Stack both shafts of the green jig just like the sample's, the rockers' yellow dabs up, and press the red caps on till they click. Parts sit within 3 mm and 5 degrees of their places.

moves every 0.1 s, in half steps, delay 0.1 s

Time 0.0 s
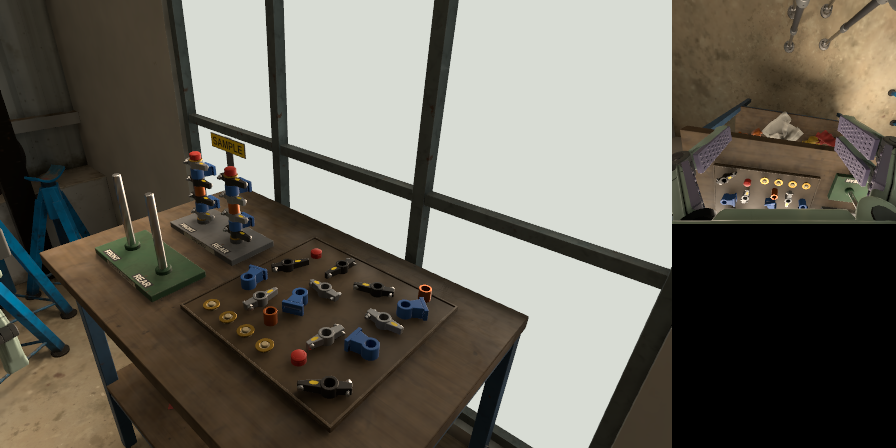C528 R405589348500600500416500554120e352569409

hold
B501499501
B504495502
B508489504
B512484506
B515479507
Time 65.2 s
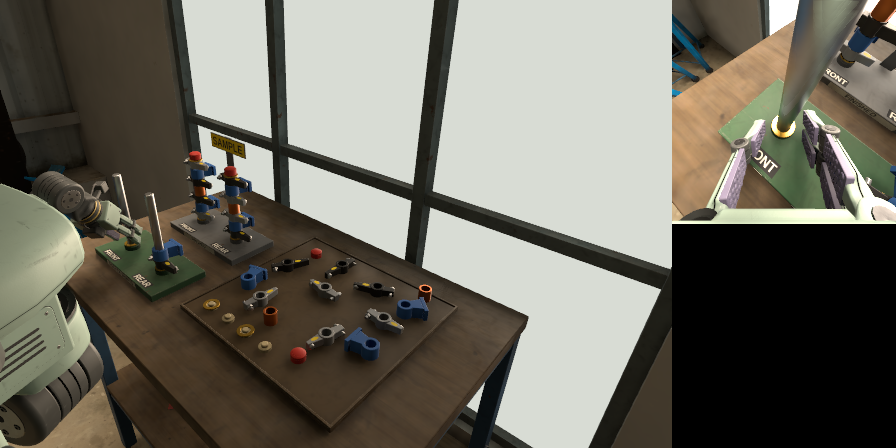C528 R370635490511576564599490496047e325627377

R532468383496532501500
R553476378494548503496
R575484390493560505500
R592490402493566505500
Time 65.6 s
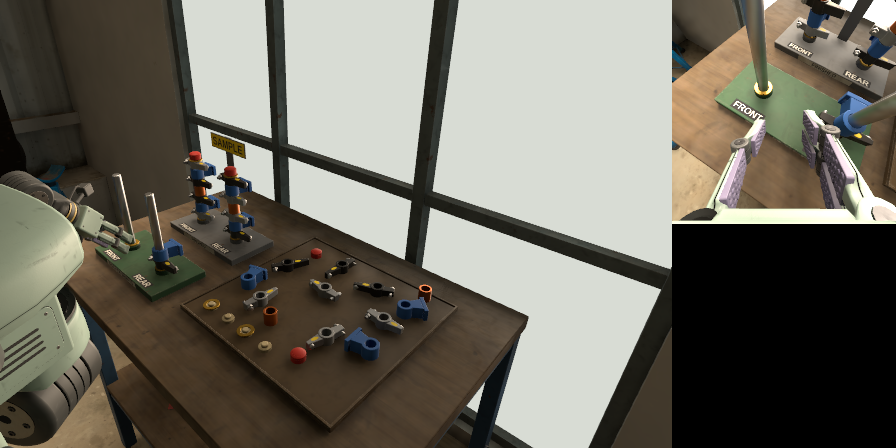C528 R376629469523577560597491475046e323628365

R612496413493570505500e503510520
R622500428495572505500e508504549
R630502447495572507500e512494579
R634504461495570507500
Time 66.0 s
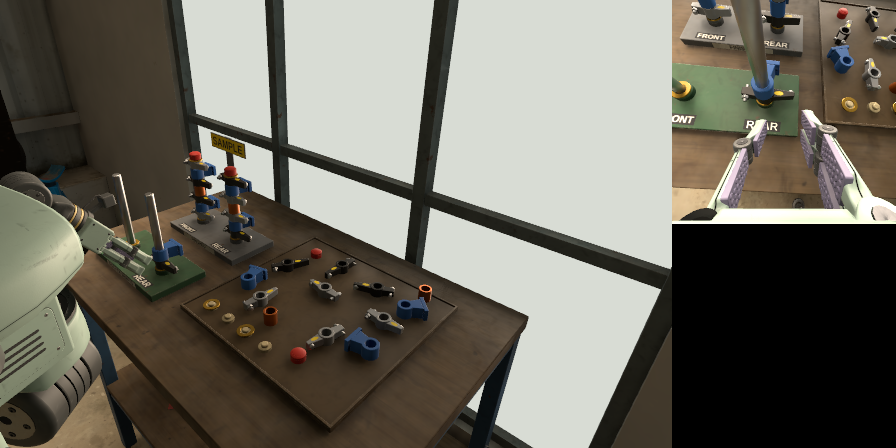C528 R402627448546581537570494428043e324628373

R636506473497568506500
R637508483499570506500
R638508495501570508500
R635508503501568508500
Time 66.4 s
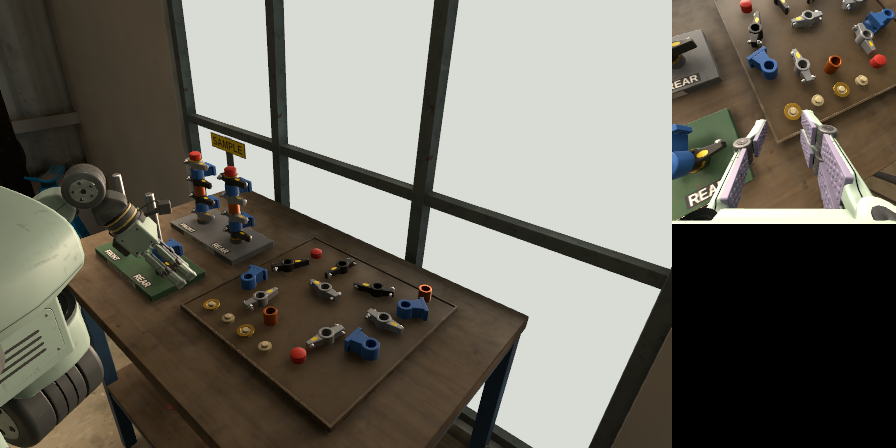C528 R427629443553584513532495405043e331624392

R638508511503568506500
R635508517503568506500
R632508524505568505500
R635508531507568505500
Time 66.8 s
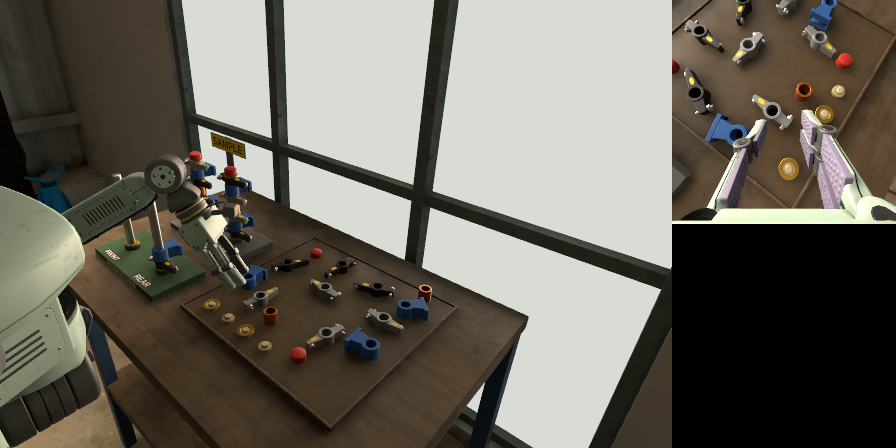C528 R459630446546587485476497403043e360616427

R630508538508562503500
R626508542508554503500
R610508542506538501500
R587506537504522499500
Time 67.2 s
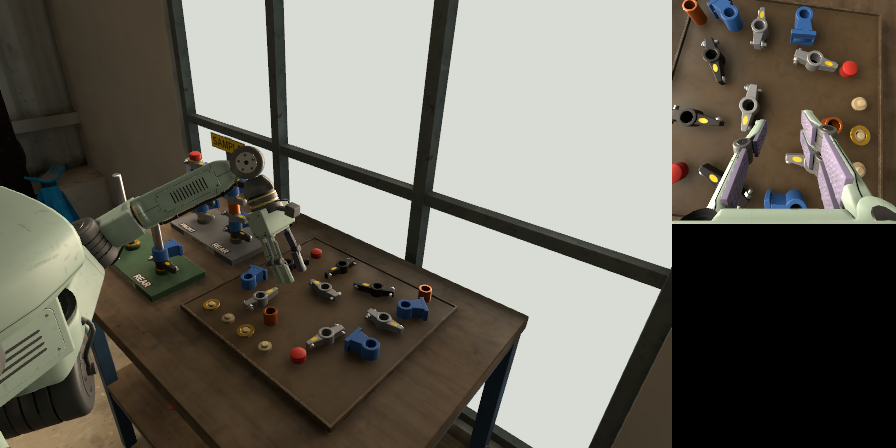C528 R487632453534590471437499422043e391610440

R558506529
R530506516504500499500
R511504509
hold
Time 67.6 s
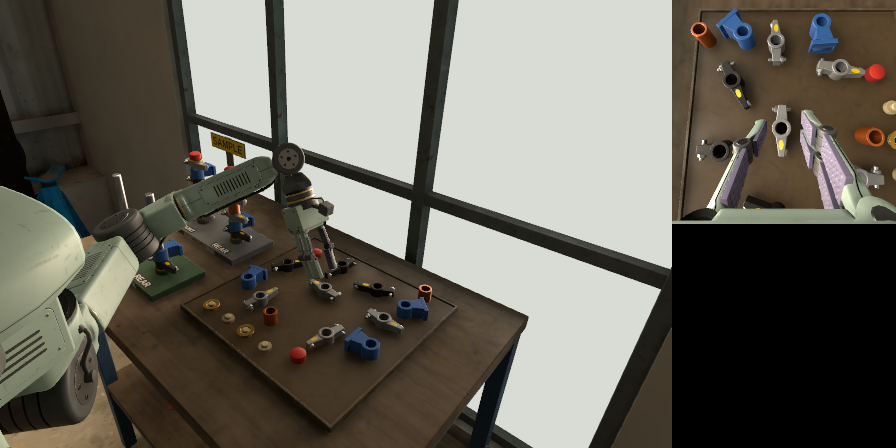C528 R498633458532590470432500427043e400609442

hold
hold
hold
R500520500500502500500
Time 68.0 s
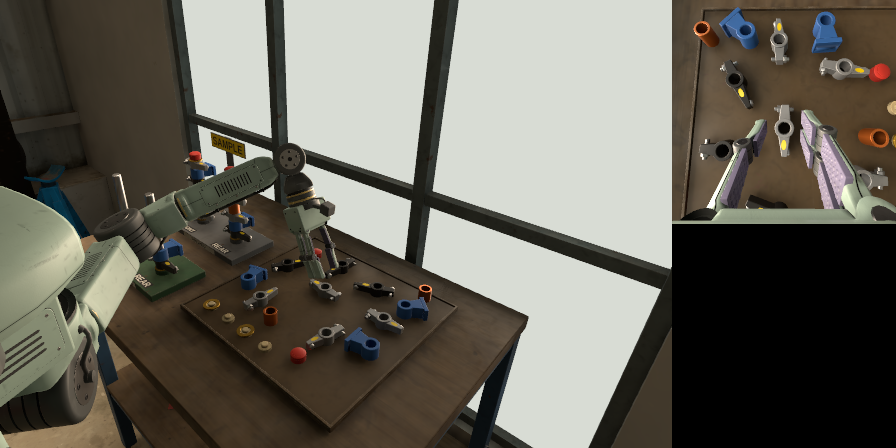C528 R498633458532590471432500426043e400609442

R500542502
R500550502
R500544502
R500534500
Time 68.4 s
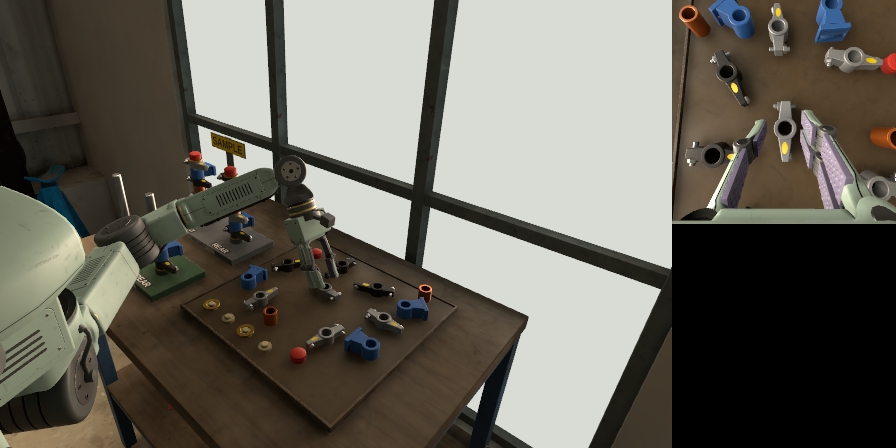C528 R498642458532590470432500427043e399614442

R500522500
R498512500
hold
hold
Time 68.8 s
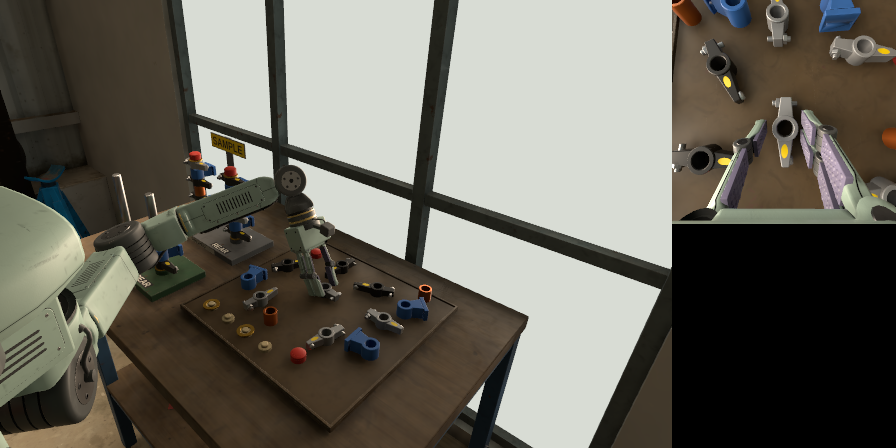C528 R498646458532590470432500427043e399616442

R500500500498500500477
hold
hold
hold
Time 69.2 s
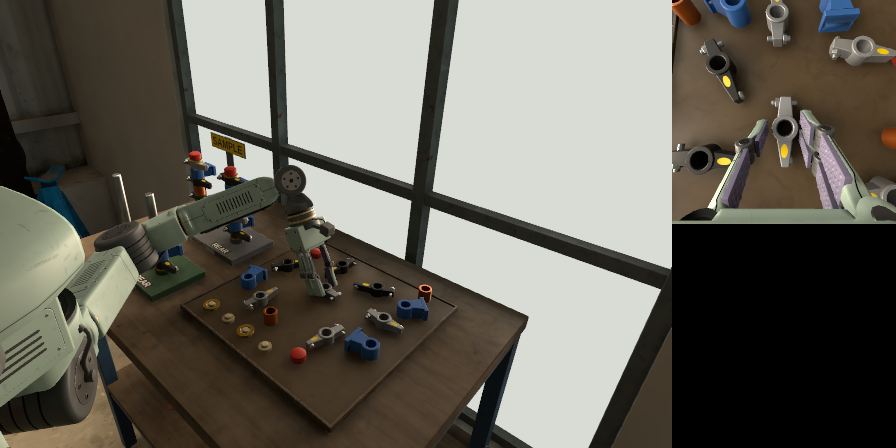C528 R498646458532590470432500427033e399616442

hold
hold
hold
hold
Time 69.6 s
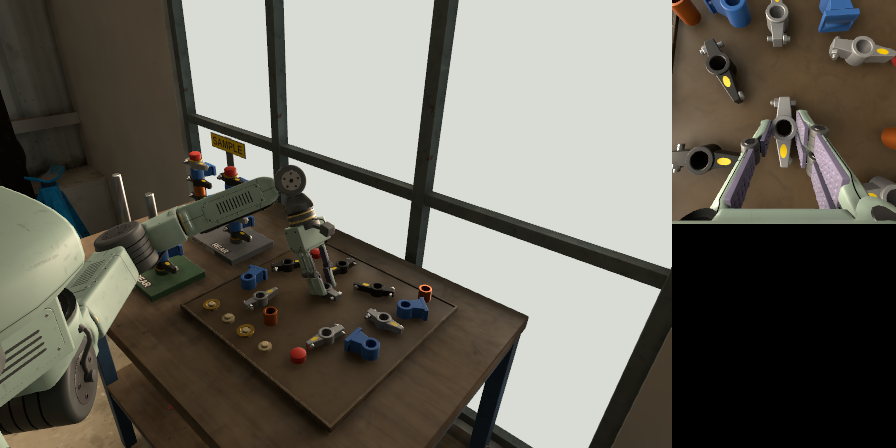C528 R498646458532590470432500427030e399616442

hold
hold
R500492500
R500482500
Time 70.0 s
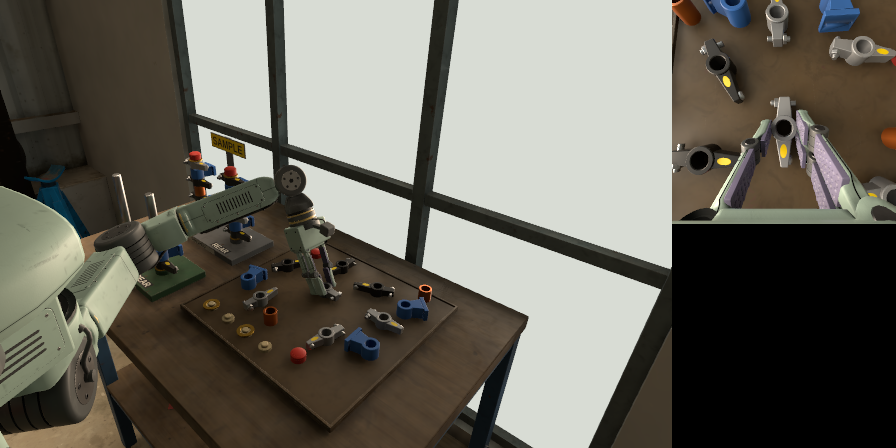C528 R498645458532590470432499427030e399615442

R496460501
R486440502502498500500
R466416504500486500500
R448408507500470500500
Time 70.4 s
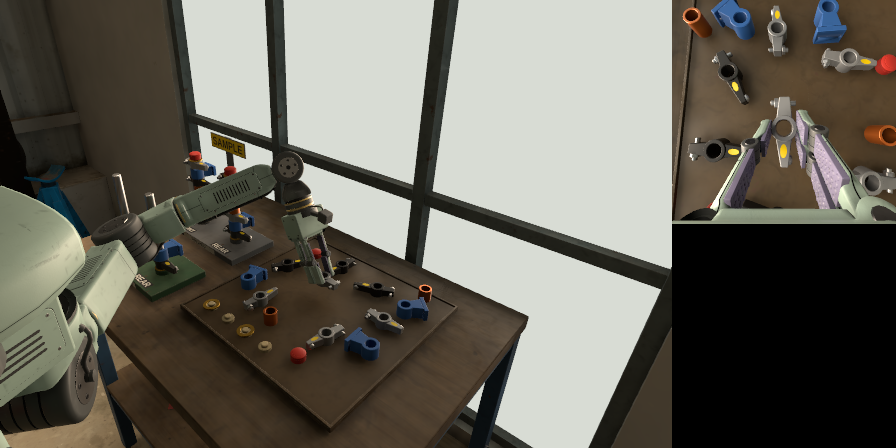C528 R494634459533590472435500424030e397609441

R442414507500450498500
R445434509500436500500
R447448509498432500500e426476475
R445450509498430500500e428474471
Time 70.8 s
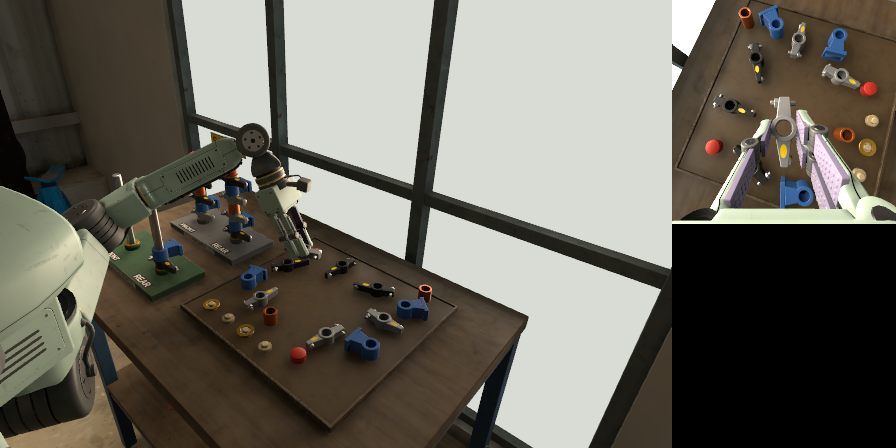C528 R482618461542590488472500404030e381602437

R443452509500430500500e431462466
R443454511500430500500
R443456509498430500500
R441458510498432500500
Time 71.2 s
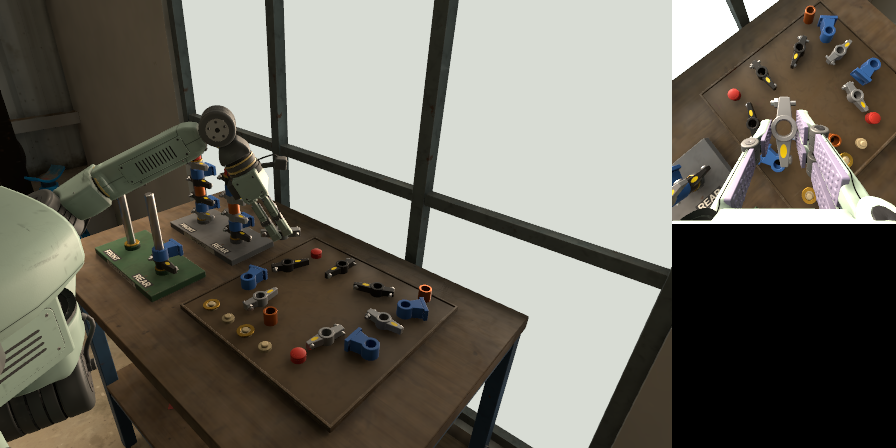C528 R472610463543590508518500402030e370595432

R437460510500430500500
R439462510500432500500
R437462510500428500500
R435464510500428500500
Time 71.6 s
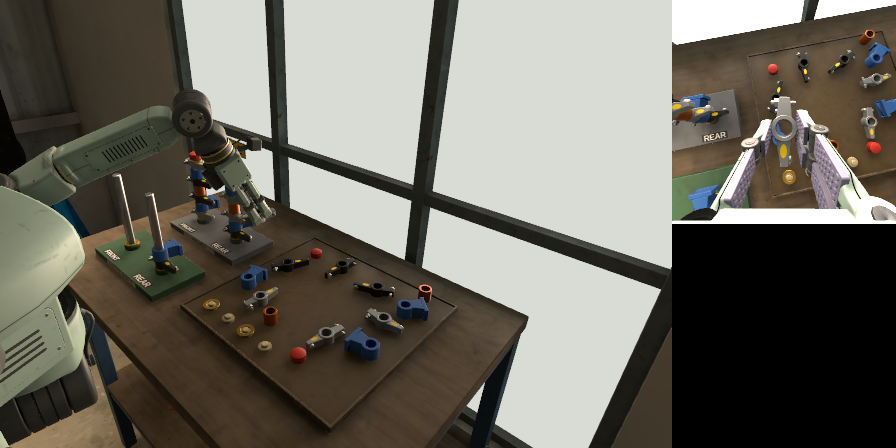C528 R459602465534590528564500423030e360584423

R433466511500428500500
R433466511500430500500e490452465
R433468509500430500500e498474484
R433470509500430502500e502476488
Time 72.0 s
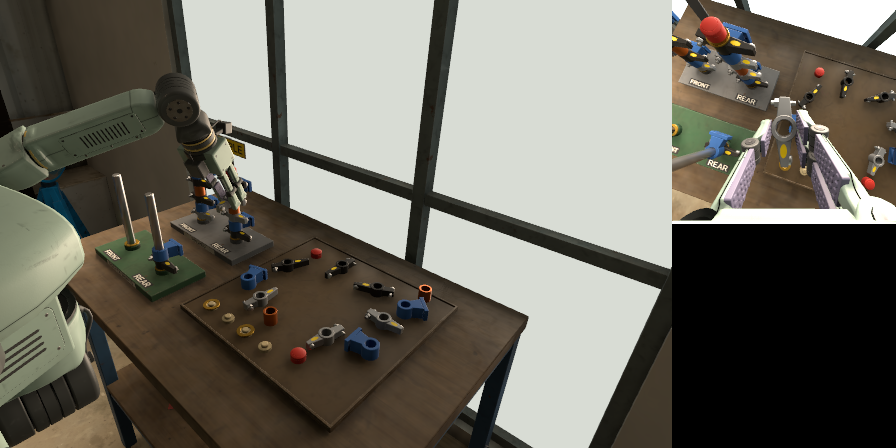C528 R444594467515590541594500466030e356573414

R433472509498430502500
R429474509500428500500
R429476509500430500500e505462475
R429480509500432500500e507486495
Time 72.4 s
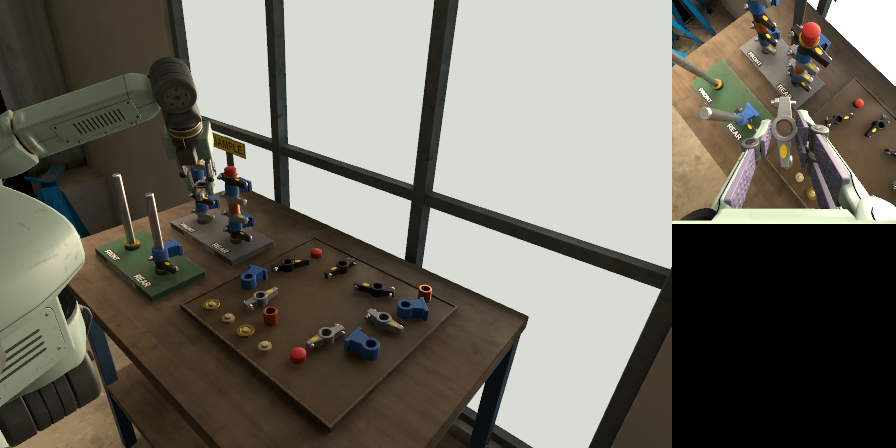C528 R427588469490590542597500524030e356564408

R426484507500430502500e508490499
R422488506500432502500e504494499
R420494506500444502500e493500493
R418504506500458500500e481514492
